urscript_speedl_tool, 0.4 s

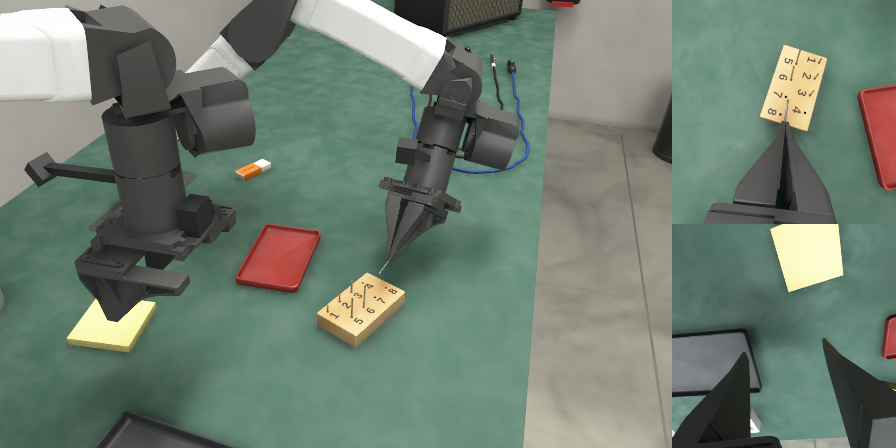R -204 408 476, 1 100 -4, 26 3 96, 75. L 72 463 608, -28 79 -55, -85 7 52, 1. Camera 523, 0 57 82, 100 -1 0

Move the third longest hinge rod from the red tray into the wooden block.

speedl(in_tool([0.000, 0.000, 0.000, 0.00, 0.00, 0.00]), a=5) # right
rq_move(0) # right
speedl(in_tool([0.013, -0.002, -0.015, 0.04, -0.27, 0.48]), a=5) # left
rq_move(255) # left
